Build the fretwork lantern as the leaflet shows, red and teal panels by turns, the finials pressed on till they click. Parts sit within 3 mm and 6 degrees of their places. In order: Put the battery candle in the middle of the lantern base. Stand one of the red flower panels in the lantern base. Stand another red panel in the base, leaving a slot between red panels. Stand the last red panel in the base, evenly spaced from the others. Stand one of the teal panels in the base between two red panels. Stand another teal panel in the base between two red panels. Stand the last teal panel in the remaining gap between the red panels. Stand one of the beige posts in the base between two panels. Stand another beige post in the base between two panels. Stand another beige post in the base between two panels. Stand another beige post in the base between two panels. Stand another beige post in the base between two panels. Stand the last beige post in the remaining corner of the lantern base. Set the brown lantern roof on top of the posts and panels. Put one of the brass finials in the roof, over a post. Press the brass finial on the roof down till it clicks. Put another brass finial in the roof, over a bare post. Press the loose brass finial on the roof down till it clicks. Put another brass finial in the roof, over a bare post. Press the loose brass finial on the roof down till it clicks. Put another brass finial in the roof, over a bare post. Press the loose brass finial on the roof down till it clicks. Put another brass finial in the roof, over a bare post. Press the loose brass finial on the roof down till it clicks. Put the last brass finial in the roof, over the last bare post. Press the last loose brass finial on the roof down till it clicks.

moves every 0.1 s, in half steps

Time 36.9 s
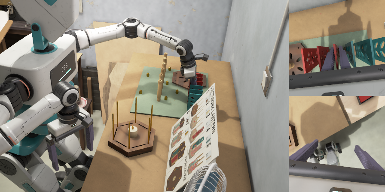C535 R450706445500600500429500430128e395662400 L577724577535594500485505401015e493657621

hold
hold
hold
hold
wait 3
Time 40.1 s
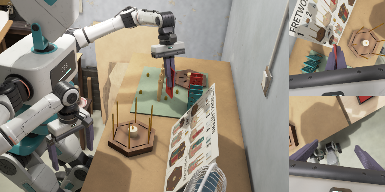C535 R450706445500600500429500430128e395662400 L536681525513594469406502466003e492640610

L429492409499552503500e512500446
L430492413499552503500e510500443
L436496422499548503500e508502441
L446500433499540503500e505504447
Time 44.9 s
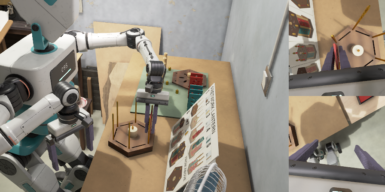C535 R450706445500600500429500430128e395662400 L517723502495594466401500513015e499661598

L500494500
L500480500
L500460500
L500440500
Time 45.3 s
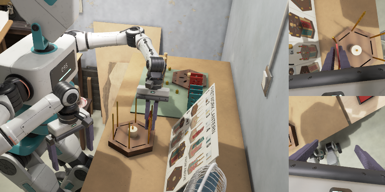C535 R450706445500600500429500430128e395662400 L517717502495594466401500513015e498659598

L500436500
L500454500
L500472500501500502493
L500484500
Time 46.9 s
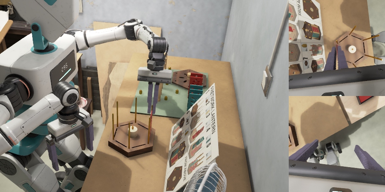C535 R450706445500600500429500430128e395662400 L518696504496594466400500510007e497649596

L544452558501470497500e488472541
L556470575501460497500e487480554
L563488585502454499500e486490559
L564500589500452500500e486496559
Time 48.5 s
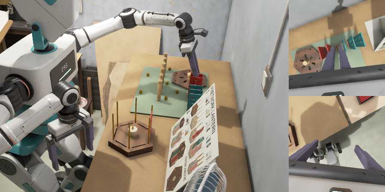C535 R450706445500600500429500430128e395662400 L573694578533594495472505404015e490646623

L539510562502468499500
L526512539502480499500
L514510520501490497500
hold
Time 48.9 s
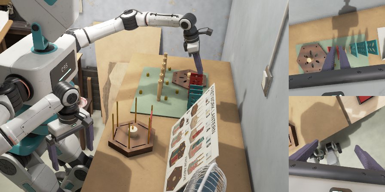C535 R450706445500600500429500430128e395662400 L578696586534594500485506401015e491647621

hold
L500500500
hold
L500504500
L499514498
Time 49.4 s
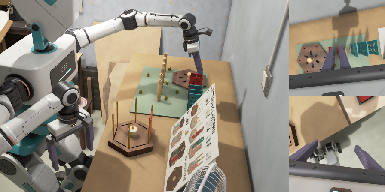C535 R450706445500600500429500430128e395662400 L578697586534594500485506401015e491647622

L499530498
L501546502
L501562504
L501576504e499526513
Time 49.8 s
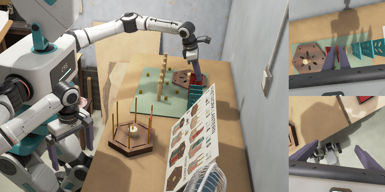C535 R450706445500600500429500430128e395662400 L579706586534594501485506401015e491652624

L500580504e499526513
L500570504e500526511
L501554504
L501536502
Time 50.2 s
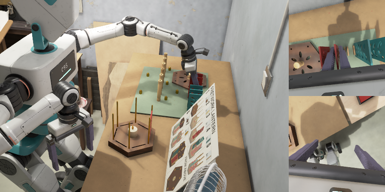C535 R450706445500600500429500430128e395662400 L579722587534594501485506401015e491657625

L500520500
L500508500
hold
L500498500500500500485
hold
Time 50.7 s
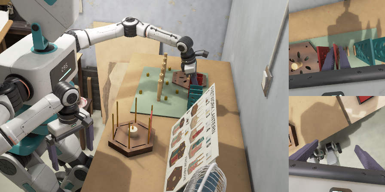C535 R450706445500600500429500430128e395662400 L579724587534594500485506401015e491658626

L500500500
hold
hold
hold
L500488500
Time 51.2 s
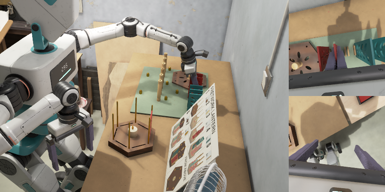C535 R450706445500600500429500430128e395662400 L579724587535594501485506401003e491658626

L500470500
L500444500
L497428497
L487416483500502500500e495460493
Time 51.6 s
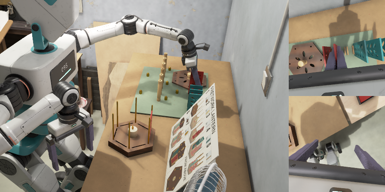C535 R450706445500600500429500430128e395662400 L578713587535594500485506401003e491654625

L473414468500504500500
L461416455500506500500
L454422447500508500500
L449428440499510503500
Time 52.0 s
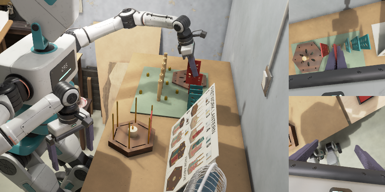C535 R450706445500600500429500430128e395662400 L571695578535594499481506402003e489646625

L445436435499510503500e493464488
L439454429499510503500e492470490
L432474423498512501500e496480491
L431486419498512501500e498486490
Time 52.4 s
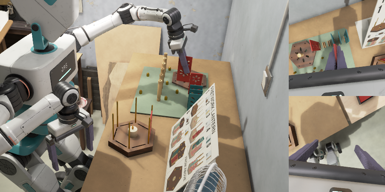C535 R450706445500600500429500430128e395662400 L557685563535594495473505404003e488640623

L428490418499512503500e502484482
L427492416499512503500e502484478
L429492416498512501500e503484473
L430490418496514501500e505484468
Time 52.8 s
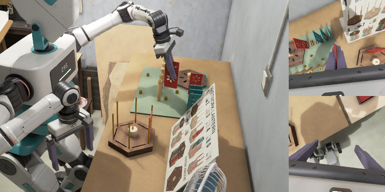C535 R450706445500600500429500430128e395662400 L543683548534594492466504406003e488636618

L428490418497514503500e505482464
L428490418499512503500e505480457
L430490418498512501500e503480452
L430492418498512501500e502482450
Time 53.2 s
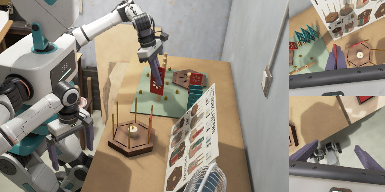C535 R450706445500600500429500430128e395662400 L524680528532594487456503410003e489632609

L428494418498512501500e503484445
L427496416499514503500e499482442
L428498418499514503500
L428498418496512501500
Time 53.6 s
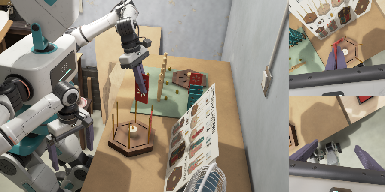C535 R450706445500600500429500430128e395662400 L508679510529594484447502415003e488628595

L431498419496512501500
L437502425498512501500
L446506437498510501500e488490447
L462508457498506501500
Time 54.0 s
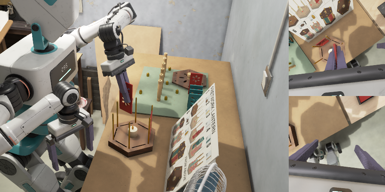C535 R450706445500600500429500430128e395662400 L494680494528594480441501420003e486626582

L479508478498504501500
L492506490
hold
hold
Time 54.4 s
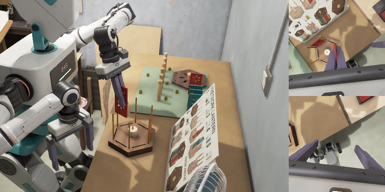C535 R450706445500600500429500430128e395662400 L491681491527594479439500421003e485626579

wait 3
L501502502
hold
L501500502
hold
hold
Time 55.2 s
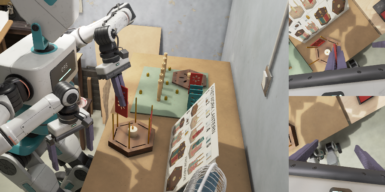C535 R450706445500600500429500430128e395662400 L491681492527594479439500421003e485626579

L497512499
L497528499
L499554498
L500578500
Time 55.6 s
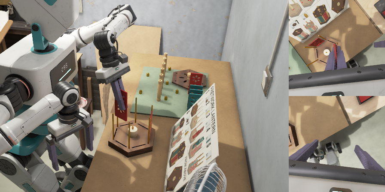C535 R450706445500600500429500430128e395662400 L491685492527594479439500421003e487628579

L500596500e518534497
L500602500e518534495
L498596501
L498582501
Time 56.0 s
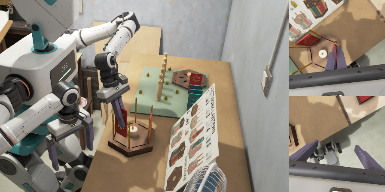C535 R450706445500600500429500430128e395662400 L491706492527594479439500421003e491636578

L500558500
L500536500
L500516500
L500504500
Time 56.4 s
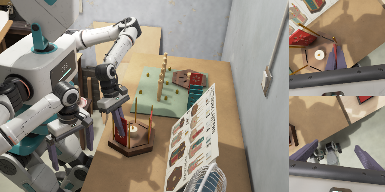C535 R450706445500600500429500430128e395662400 L491718492527594479439500421003e492641577

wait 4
L499502498
L499508498
L500512500
L500512500
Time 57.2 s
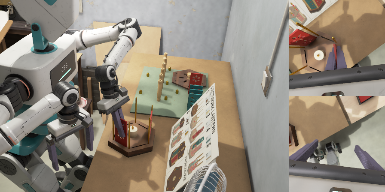C535 R450706445500600500429500430128e395662400 L491719491527594479439500421003e493641576

L500510500
L500510500
L500512500
L500512500
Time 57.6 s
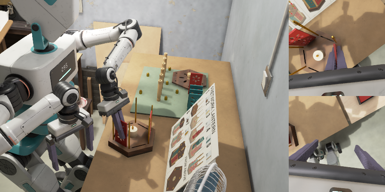C535 R450706445500600500429500430128e395662400 L491722491527594479439500421003e493643576

L500510500
L500508500
L500506500
L500508500
hold
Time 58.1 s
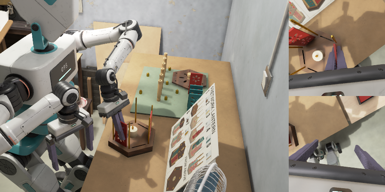C535 R450706445500600500429500430128e395662400 L491723491527594479439500421003e493643576

hold
L500500500
hold
hold
hold
L500500500500500500512
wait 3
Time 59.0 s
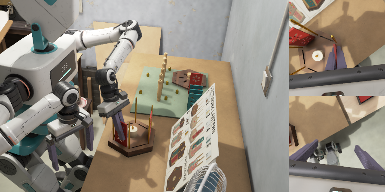C535 R450706445500600500429500430128e395662400 L491723491527594479439500421011e493643576

hold
hold
L500494500
L500480500
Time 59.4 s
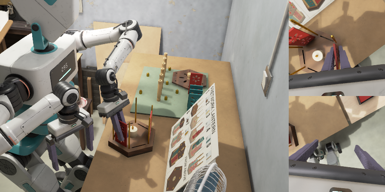C535 R450706445500600500429500430128e395662400 L491722491527594479439500421015e493643576

L500460500
L500442500
L500438500
L500454500
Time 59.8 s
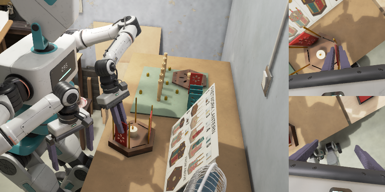C535 R450706445500600500429500430128e395662400 L491711491527594479439500421015e492639578

L500472500500500500493
L502484499
L503490501
L500492500
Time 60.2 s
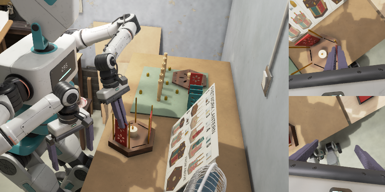C535 R450706445500600500429500430128e395662400 L491707492527594479439500421007e491637578

L500490500
L500490500
L500490500e496490501
L500490500e496490501
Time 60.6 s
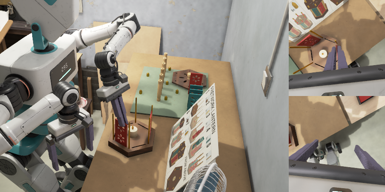C535 R450706445500600500429500430128e395662400 L491705492527594479439500421007e491636578

L500490500e496492501
L500488500
L500482500
L500474500
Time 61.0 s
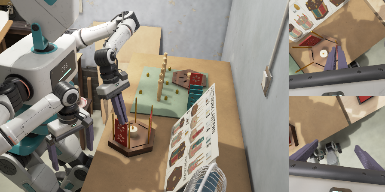C535 R450706445500600500429500430128e395662400 L491702492527594479439500421007e490634579

L510468509500498500508
L531464535500494500500
L549470561500492500500
L562484577502490499500
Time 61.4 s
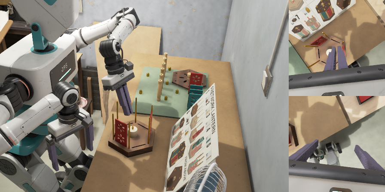C535 R450706445500600500429500430128e395662400 L497695498528594480442500419007e490632586

L567496581502488499500e503506574
L567500581502488499500e500508573
L567498581502488499500e499512569
L568500583503488501500e497514565
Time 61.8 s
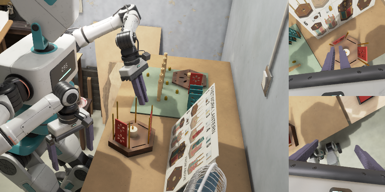C535 R450706445500600500429500430128e395662400 L512694516530594483449501414015e491635602

L568500583502488499500e493514560
L566500582502488499500e490514557
L566500582502490499500e490516551
L567500581504490499500e490516547
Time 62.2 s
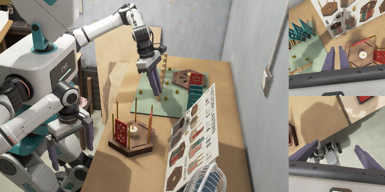C535 R450706445500600500429500430128e395662400 L527694534531594486456501410015e490638616

L568502583504488499500e490514542
L567502581502488499500e489514538
L566502582502488499500e489514534
L567502581502488499500e490514530
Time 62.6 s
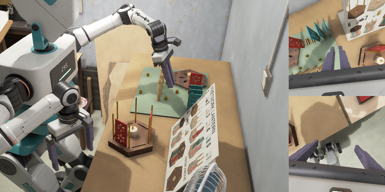C535 R450706445500600500429500430128e395662400 L542694551532594490464503407015e488642624

L567500581501488497500e492512524
L566502584501488497500e495512519
L566500582502488499500e496510512
L567500581502488499500e500508504
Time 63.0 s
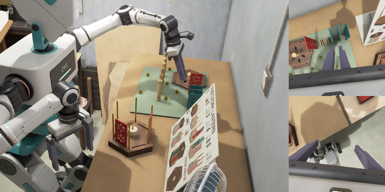C535 R450706445500600500429500430128e395662400 L558694569533594494473503404015e487644628

L567500581504488499500
L567502581503488497500
L564502578501490497500
L557504570502490499500
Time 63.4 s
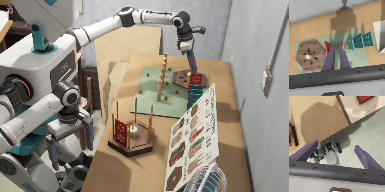C535 R450706445500600500429500430128e395662400 L573695586534594498481504402015e488647627

L544506554502492499500
L528510534501494497500
L515508518
hold
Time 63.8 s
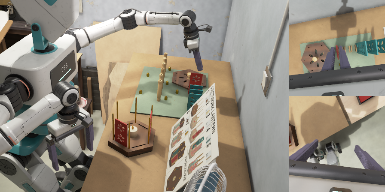C535 R450706445500600500429500430128e395662400 L580697595534594500485505401015e490648625

L502500499502500499500
hold
L500500500
L500504500
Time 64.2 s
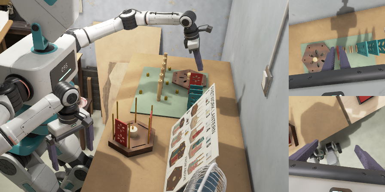C535 R450706445500600500429500430128e395662400 L580697595534594500485506401015e490648625

L500514500
L501528502499500498500e496504512
L501546504
L500562504
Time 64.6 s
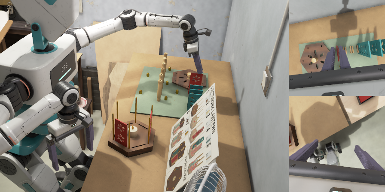C535 R450706445500600500429500430128e395662400 L580703595535594500486506401015e489650627

L500576504
L500578504
L500568504
L501554502
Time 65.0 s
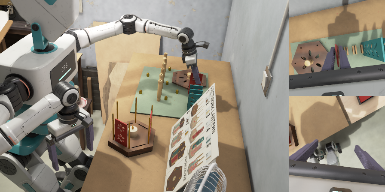C535 R450706445500600500429500430128e395662400 L580719596535594500485506401015e489657630

L501536502
L501520502
hold
hold
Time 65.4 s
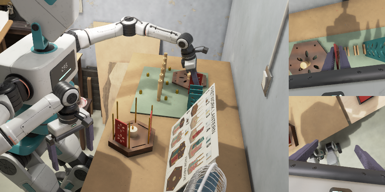C535 R450706445500600500429500430128e395662400 L580724596535594500485506401015e489659630

L500500500502500499485
hold
hold
hold
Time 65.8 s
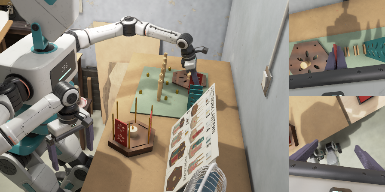C535 R450706445500600500429500430128e395662400 L580724596535594501485506401003e489659630

hold
hold
L500476500e497484499
L496452495e499472496
L475438480498496501500
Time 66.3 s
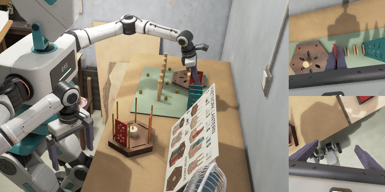C535 R450706445500600500429500430128e395662400 L580721596536593501485506401003e489656630

L452440458499490503500
L436448445500488500500
L426458436498486501500
L423462433498486501500
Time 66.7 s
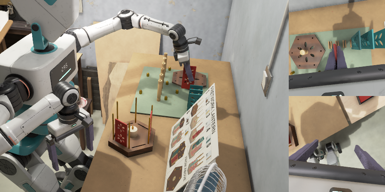C535 R450706445500600500429500430128e395662400 L567708585536593503494505400003e486650633

L422462431497486503500e495470493
L422462431497486503500
L422464431499484503500
L423464433499484503500
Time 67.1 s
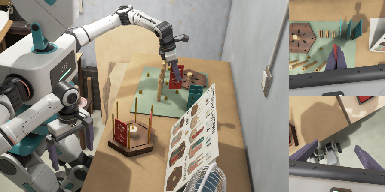C535 R450706445500600500429500430128e395662400 L550699571535594506505504400003e486644630

L422462431498486501500
L422462431498486501500e504462464
L423464433498486501500e503458458
L423464433499486503500e505462451
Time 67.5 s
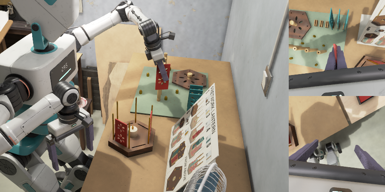C535 R450706445500600500429500430128e395662400 L532691557534594508516503401003e486636622

L422462431497486503500e503462447
L422462431496486501500
L422464431498486501500
L423468433498486501500
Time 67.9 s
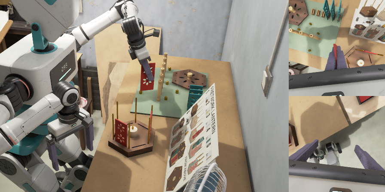C535 R450706445500600500429500430128e395662400 L515683543533594511527502404003e486628610

L425472432498486501500
L429484437498486501500e488466434
L439496446498488501500
L458504463498492501500
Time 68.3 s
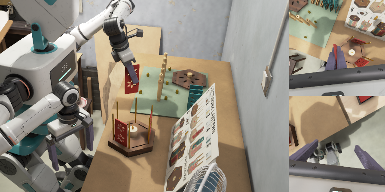C535 R450706445500600500429500430128e395662400 L499679530532594513537501407003e484621595

L477510479498496501500
L491508493
L497504499
hold
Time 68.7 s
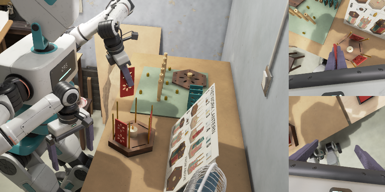C535 R450706445500600500429500430128e395662400 L496680527531594513538500408003e483621593

hold
L499512498
L497526499501500497500
L498554501
